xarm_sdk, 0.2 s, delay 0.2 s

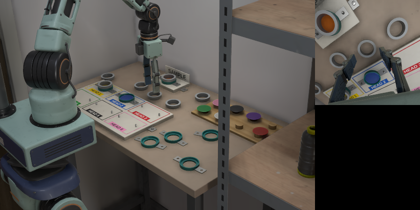R 507 150 60, 0 0 -100, -28 -96 0, 68. Base. Camera -537 -1224 876, 54 70 -47, 77 -63 -5
arm.set_servo_cartesian([507.3, 150.4, 60.4, 179.9, 0.1, -16.1])
arm.set_gripper_position(421)
base.move(0.0, 0.0, 0.0)

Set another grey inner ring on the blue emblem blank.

arm.set_servo_cartesian([514.7, 147.5, 47.6, 180.0, -0.5, -18.0])
